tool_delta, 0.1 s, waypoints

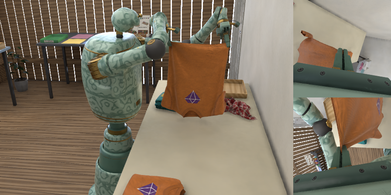R 122 427 1757, 32 73 60, -11 66 -74, 3. L 443 431 1691, 11 73 -68, -12 -67 -74, 3. Base. Camera 919, -1 40 92, 100 3 0

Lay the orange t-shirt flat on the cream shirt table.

R496525516500500500503 L494486526500500500497 B500500500
